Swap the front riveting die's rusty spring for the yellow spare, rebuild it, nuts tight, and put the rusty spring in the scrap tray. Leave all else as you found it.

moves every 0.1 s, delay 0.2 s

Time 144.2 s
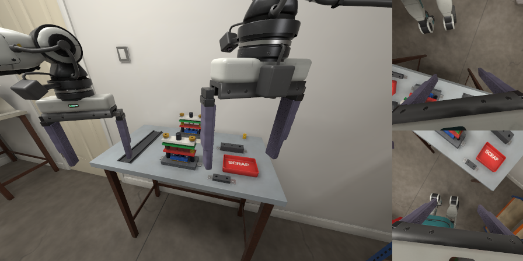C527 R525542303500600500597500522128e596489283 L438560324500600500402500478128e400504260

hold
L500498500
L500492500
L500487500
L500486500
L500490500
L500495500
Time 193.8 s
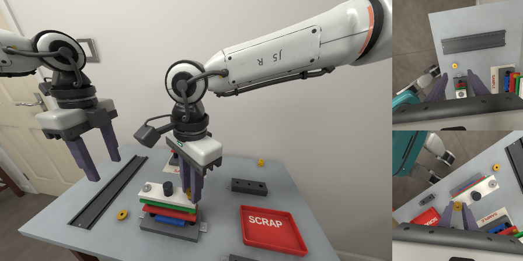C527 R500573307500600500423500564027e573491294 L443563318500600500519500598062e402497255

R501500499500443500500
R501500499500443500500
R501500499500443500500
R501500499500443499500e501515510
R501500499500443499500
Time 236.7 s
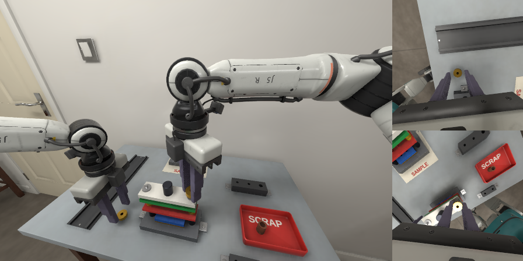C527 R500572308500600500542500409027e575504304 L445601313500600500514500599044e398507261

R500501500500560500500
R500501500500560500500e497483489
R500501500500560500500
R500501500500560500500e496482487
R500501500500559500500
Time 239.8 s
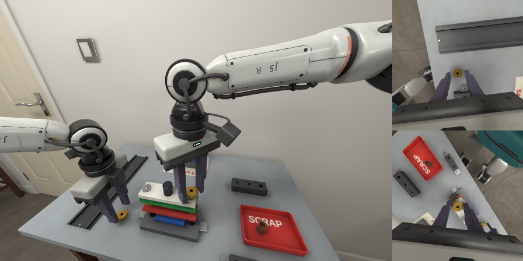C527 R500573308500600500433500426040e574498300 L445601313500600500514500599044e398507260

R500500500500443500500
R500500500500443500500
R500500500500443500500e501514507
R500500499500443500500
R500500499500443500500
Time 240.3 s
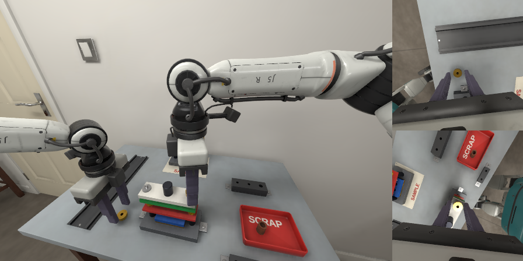C527 R500573308500600500533500406040e575506305 L445601313500600500514500599044e398507260

R500501500500443500500e499512507
R500501500500443500500
R500500500500443500500
R500500500500443499500
R500500500500447499460e497509504
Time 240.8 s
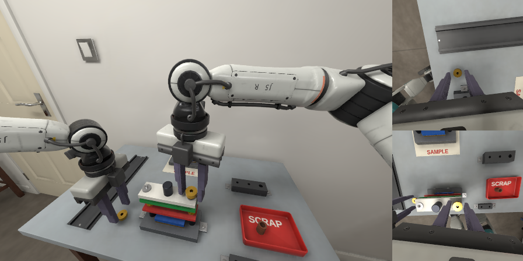C527 R500573307499600500599500484040e575513309 L445601313500600500514500599044e398507261

R499500500500467500500
R500500500500488500500
hold
hold
hold
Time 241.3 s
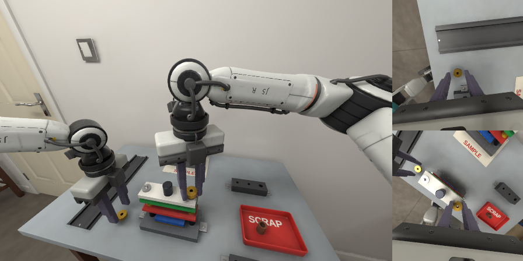C527 R500573307500600500594500534027e575516310 L445601313500600500514500599044e398507260

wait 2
R500500500500524500500
R500500500500548500500
R500500500500556500500e501486494
R500500500500557500500
R500500500500557500500
R500500500500557500500e500486493
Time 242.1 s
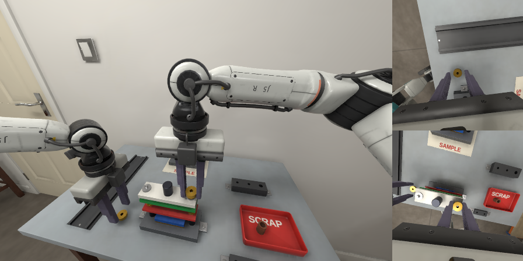C527 R500573307500600500595500469027e575511308 L445601313500600500514500599044e398507261

R500500500500557500500
R500500500500557500500
R500500500500557500500e499485491
R500500500500557500500
R500500500500557500500
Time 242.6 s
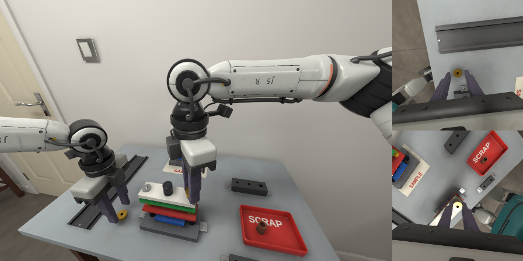C527 R500573307500600500508500400027e575504304 L445601313500600500514500599044e398507260

R500500500500557500500e498483490
R500500500500557500500
R500500500500557500500
R500500500500557500500e496484487
R500500500500557500500
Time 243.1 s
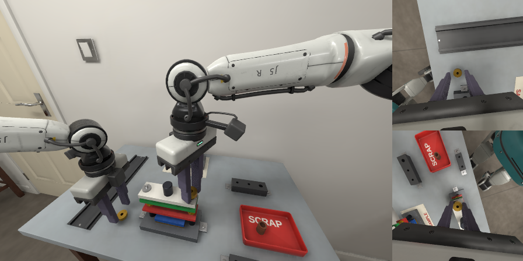C527 R500573307500600500416500445027e574495298 L445601313500600500514500599044e398507261

R500500500500557500500
R500500500500557500500e493482484
R500500500500557500500
R500500500500557500500
R500500500500557500500
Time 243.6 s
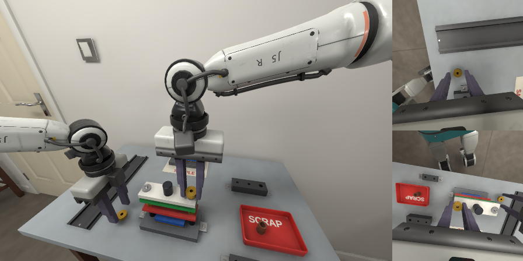C527 R500573307500600500407500538027e571486290 L445601313500600500514500599044e398507261

R500500500500553500513
R500500500500533500500
R500500500500512500500
hold
hold
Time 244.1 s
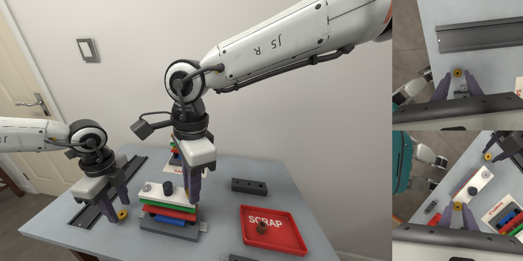C527 R500573307500600500466500594040e567480283 L445601313500600500514500599044e398507261

hold
R500500500500476500500e503505506
R500500500500452500500
R500500500500444500500
R500500500500443500500
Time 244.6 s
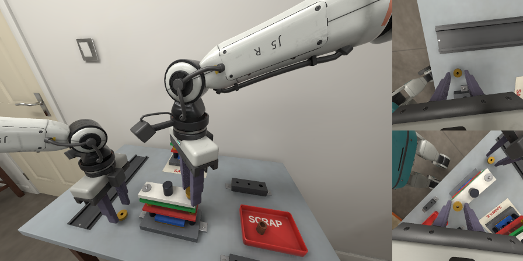C527 R500573307500600500428500570040e569483286 L445601313500600500514500599044e398507260

R500500500500443500500
R500500501500443500500
R500500501500443500500e506515513
R500500500500443500500
R500500499500443500500
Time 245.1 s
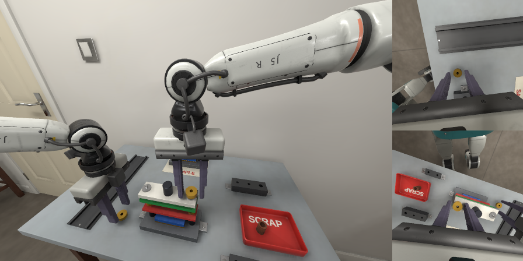C527 R500573307500600500402500481040e573492296 L445601313500600500514500599044e398507260

R500500500500443500500
R500500500500443501500e503515510
R500501500500444500500
R500501500500444500500
R500500500500443500500
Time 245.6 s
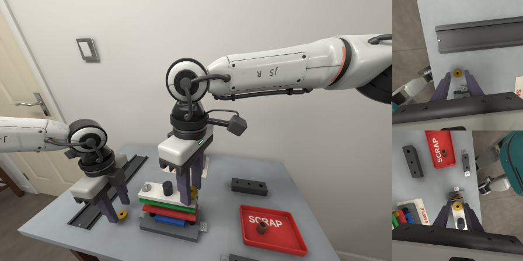C527 R500573307500600500470500405040e575501302 L445601313500600500514500599044e398507260

R500500500500443500500e500513508
R500500500500443500500
R500500500500443500500
R500500500500443500500e499513506
R500500500500443499500
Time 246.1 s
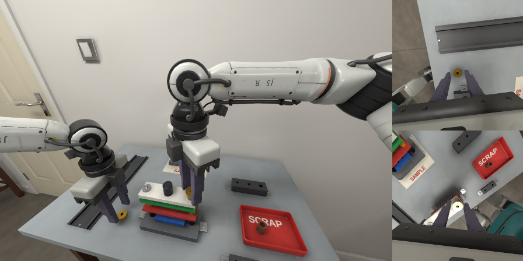C527 R500573307500600500569500428040e576510307 L445601313500600500514500599044e398507261

R500500500500443499500
R500500500500443500500e498511505
R500500500500447500460
R500500500500467500500
R500501500500488500500
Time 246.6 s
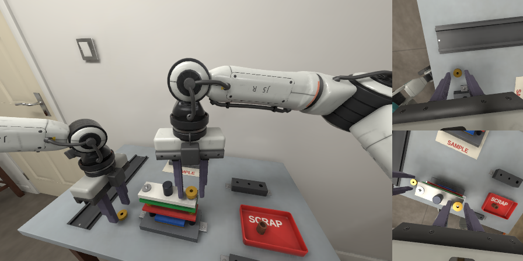C527 R500573307500600500597500524040e575516310 L445601313500600500514500599044e398507260

hold
hold
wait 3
R500500500500524500500
R500500500500548500500
R500500500500556500500e502486494
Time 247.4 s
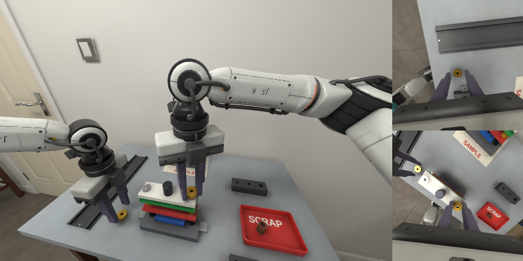C527 R500573307500600500595500530027e575516310 L445601313500600500514500599044e398507260

R500500500500557500500
R500500499500557500500
R500500499500557500500e501486493
R500500499500557500500
R500500499500557500500
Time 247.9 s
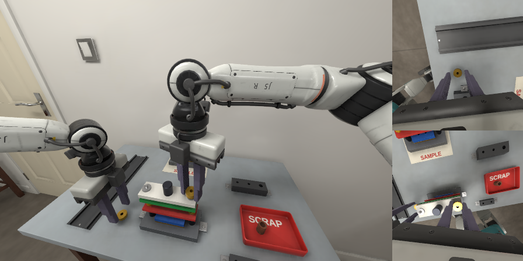C527 R500573307500600500573500432027e575509306 L445601313500600500514500599044e398507260

R500500499500557500500e499484491
R500500499500557500500
R500500499500557500500
R500500499500557500500e498484490
R500500500500557500500
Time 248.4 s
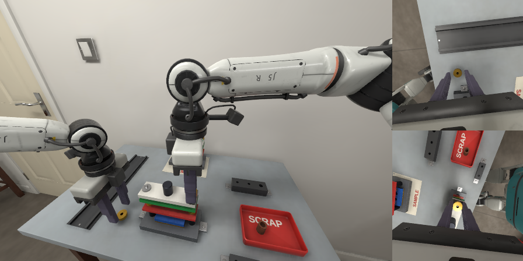C527 R500573307500600500475500403027e575501302 L445601313500600500514500599044e398507260

R500500500500557500500
R500500500500557500500e496483487
R500500500500557500500
R500500500500557500500
R500500500500557500500
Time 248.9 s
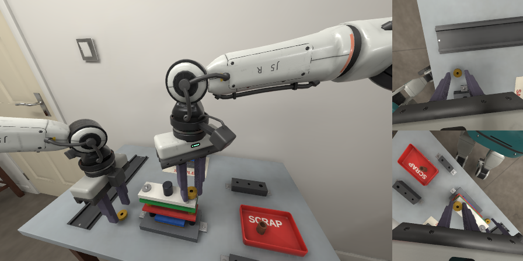C527 R500573307500600500401500486027e573492295 L445601313500600500514500599044e398507261

R500500500500557500500e491481483
R500500500500557500500
R500500500500557500500
R500500500500553500513
R500500500500533500500
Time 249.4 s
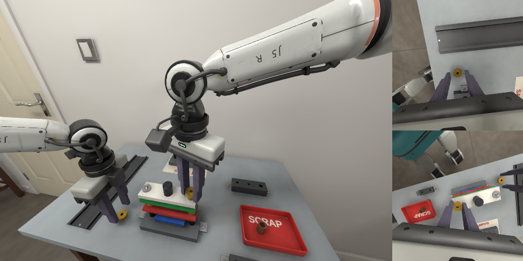C527 R500573307500600500432500573027e569483287 L445601313500600500514500599044e398507261

R500500500500512499500
hold
hold
hold
hold
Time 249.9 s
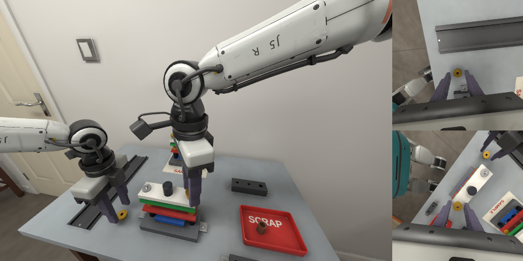C527 R500573307500600500466500594040e567480284 L445601313500600500514500599044e398507261

hold
R500500500500476500500
R500500500500452500500
R500500500500443501500
R500500500500443500500e510516516
R500500500500443500500
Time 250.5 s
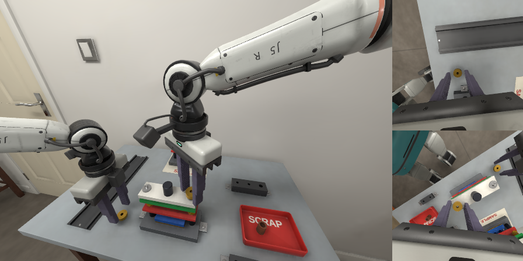C527 R500573307500600500421500561040e570486289 L445601313500600500514500599044e398507260

R500500500500443500500
R500500500500444500500
R500500500500444500500e504515512
R500500500500443500500
R500500500500443500500
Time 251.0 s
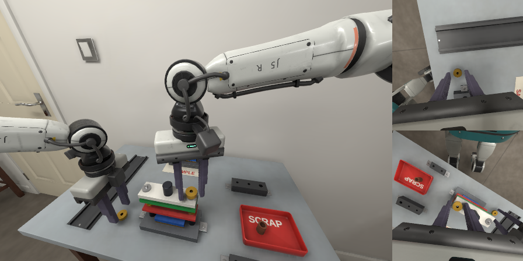C527 R500573307500600500408500461040e574494297 L445601313500600500514500599044e398507260

R500501500500443500500e503516511
R500501500500443500500
R500500500500443500500
R500500500500443500500e501514508
R500500500500443500500
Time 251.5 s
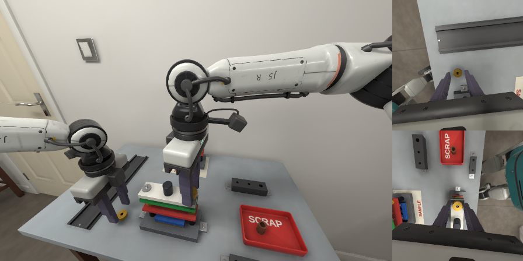C527 R500573307500600500491500400040e575504304 L445601313500600500514500599044e398507260

R500500500500443500500
R500500500500443499500e499513507
R500501500500443499500
R500500500500443500500
R500500500500443500500e499511505
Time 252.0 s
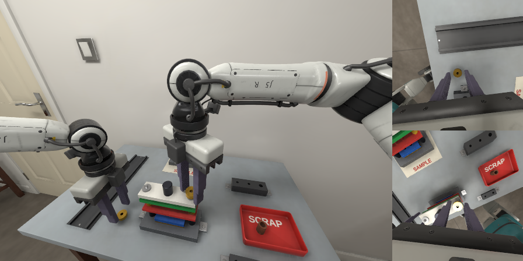C527 R500573307500600500583500444040e575511308 L445601313500600500514500599044e398507260

R501500500500443500500
R500500499500447500460
R500501500500467500500
R500501500500488499500
R500500500
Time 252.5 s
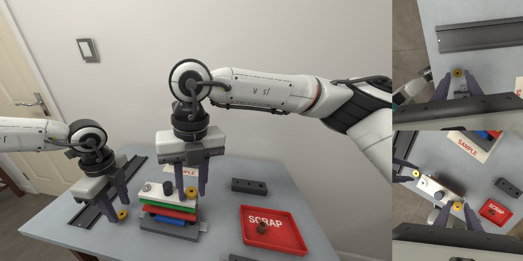C527 R500573307499600500594501533034e575517310 L445601313500600500514500599044e398507260

hold
hold
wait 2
R500500500500524500500
R500500500500548500500e501487495
R500500500500557500500
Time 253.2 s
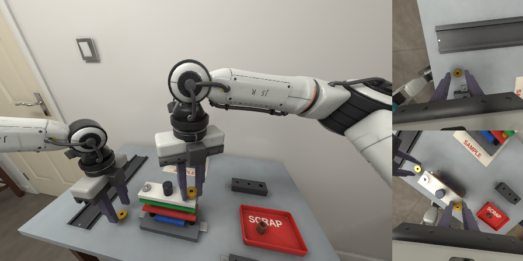C527 R500573307500600500598500521027e575517310 L445601313500600500514500599044e398507260

R500500500500557500500
R500500500500557500500e500487494
R500500500500557500500
R500500500500557500500e500485492
R500500500500557500500
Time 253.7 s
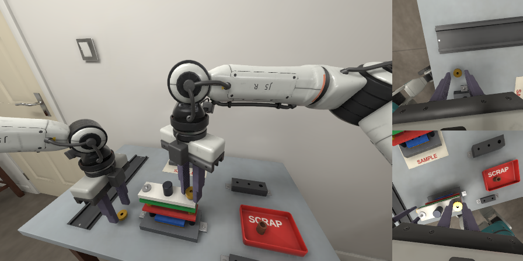C527 R500573307500600500566500425027e575509307 L445601313500600500514500599044e398507261

R500500500500557500500
R500500500500557500500e499484491
R500500500500557500500
R500500500500557500500
R500500500500557500500e498484490
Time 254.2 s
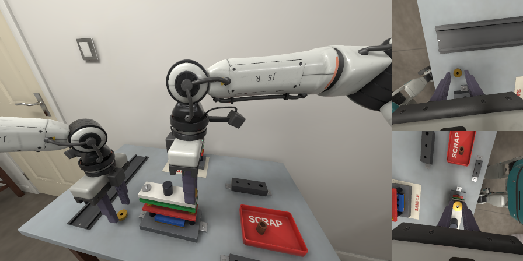C527 R500573307500600500465500406027e575501302 L445601313500600500514500599044e398507261

R500500500500557500500
R500500500500557500500
R500500500500557500500e495483486
R500500500500557500500
R500500500500557500500
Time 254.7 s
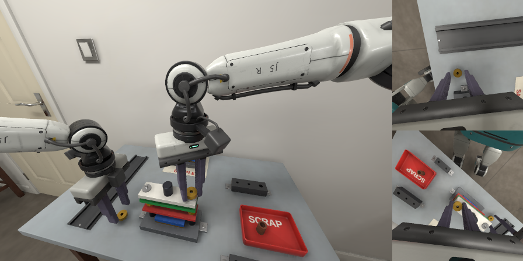C527 R500573307500600500400500496027e573492296 L445601313500600500514500599044e398507261

R500500500500557500500
R500500500500557500500e491481482
R500500500500557500500
R500500500500553500513
R500500500500533500500
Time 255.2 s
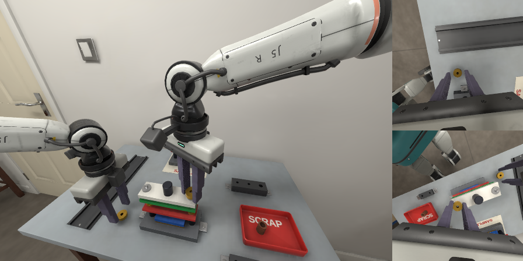C527 R500573307500600500440500580027e569483287 L445601313500600500514500599044e398507261

hold
R500500500500502500500
hold
hold
hold
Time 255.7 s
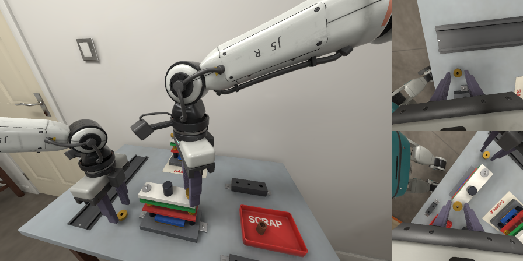C527 R500573307500600500466500594040e567481284 L445601313500600500514500599044e398507261

hold
R500500500500476500500 L500507500
R500500500500452500500 L500514500
R500500500500443500500 L501515500
R500500500500443500500 L500512499e498510504
R500500500500443500500 L500507500e497508502
R500500500500443500500
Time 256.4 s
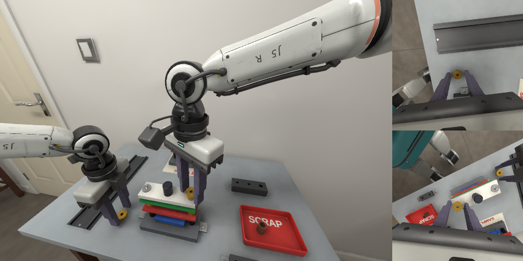C527 R500573307500600500415500553040e572488292 L445606313500600500514500599044e398510262

R500500500500443500500e505514512
R500500500500443500500
R500500500500443500500
R500500500500444500500
R500500500500444500500e503515510
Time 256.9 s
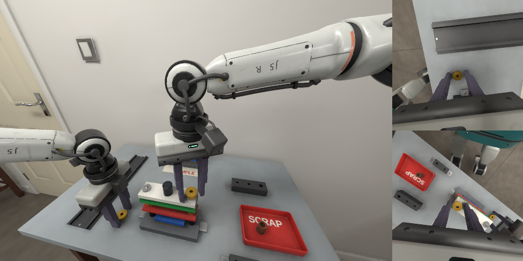C527 R500573307500600500413500450040e574497299 L445607313500600500514500599044e398511263

R500500500500443500500
R500500500500443500500
R500501500500443500500e501513508
R500501500500443500500
R500500499500443500500
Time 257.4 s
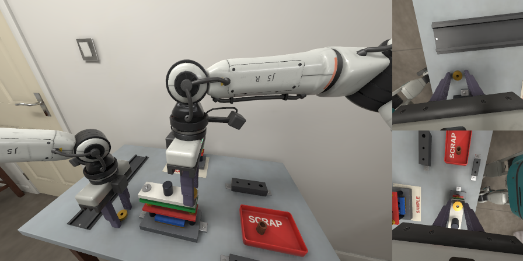C527 R500573307500600500501500400040e575505305 L445607313500600500514500599044e398511262

R500500500499443500500
R500500500499443500500e499512505
R500500500500443500500
R500500500500443500500
R500500500500443500500
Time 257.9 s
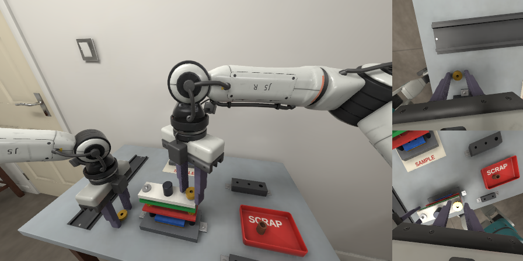C527 R500573307500600500593500463040e575512308 L445607313500600500514500599044e398511262

R500500500500447500460e498509504 L500500500500500500460
R500500500500467500500 L500500499500500500460
R500500500501488500500 L500500499500500500460
L500500500500500500460
L500500500500500500490
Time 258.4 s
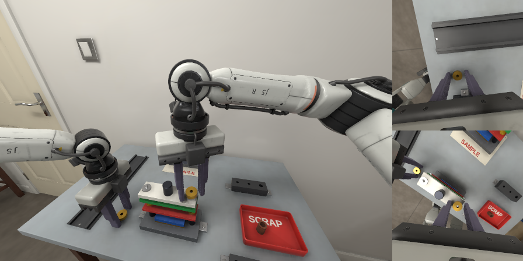C527 R500573307500600500594500534028e575517310 L445607313500600500514500599031e398511262

L500500500500500500490
L500500500500500500490
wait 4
R500500500500524500500 L500489500500499500500
R500500500500548500500 L500477501500497500500
R500500500500557500500e501487495 L499461502500491500500
R500500500500557500500 L499450503500485500500
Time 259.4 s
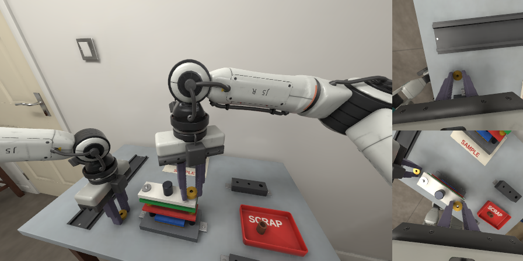C527 R500573307500600500599500510027e575515309 L445604313500600500513500599027e397509261

R500500500500557500500 L498443505500482500500
R500500500500558500500e500486493 L497444507499482500500
R500500500500558500500 L497451508499485500500
R500500500500557500500 L497462507500488501500
R500500500500557500500e500484492 L498474506500491501500
